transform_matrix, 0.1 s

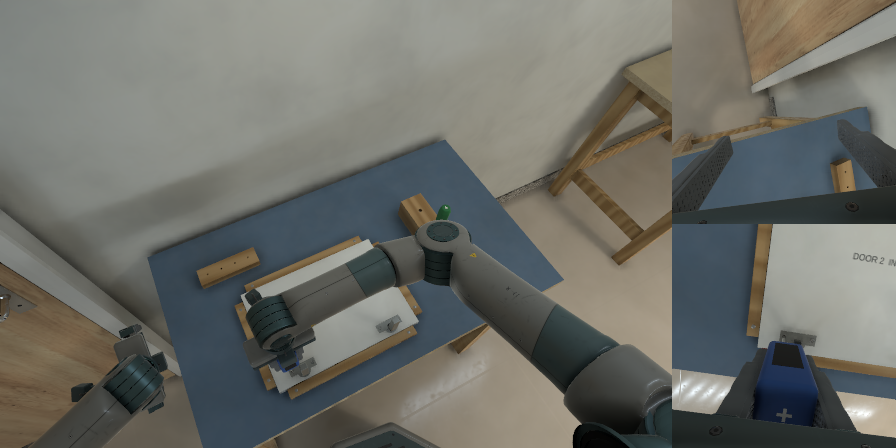R 424 170 154, 0 -1 -100, 15 -99 0, 42. L 513 458 175, 43 21 -88, 88 9 46, 128. Base. Camera 187 144 1086, 49 -17 -85, -32 -95 1
right matrix: 0.989 0.148 -0.003 0.424 0.148 -0.989 -0.005 0.170 -0.004 0.005 -1.000 0.154; gripper: 0.042
left matrix: -0.177 0.884 0.433 0.513 0.973 0.090 0.214 0.458 0.151 0.459 -0.876 0.175; gripper: 0.128
base: 0.000 0.000 0.000

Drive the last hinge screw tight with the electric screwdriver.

right matrix: 0.992 0.125 0.002 0.424 0.125 -0.992 0.003 0.170 0.002 -0.002 -1.000 0.147; gripper: 0.032
left matrix: -0.177 0.884 0.432 0.513 0.973 0.090 0.214 0.458 0.151 0.458 -0.876 0.174
